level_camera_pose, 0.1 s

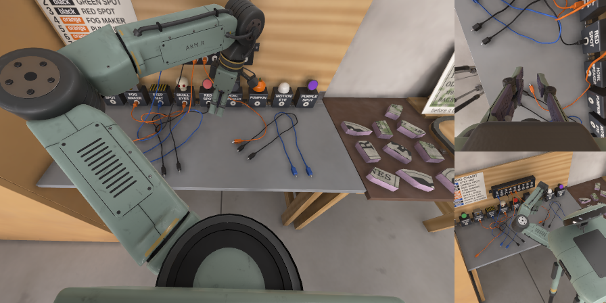R -29 367 458, -26 96 6, 24 0 97, 26. Base. Head 1 53. Camera 538, 0 80 60, 100 0 0
R493592365474596506524500597026 B500500500 E500500

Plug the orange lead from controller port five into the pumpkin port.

R501599364474596498495500600026
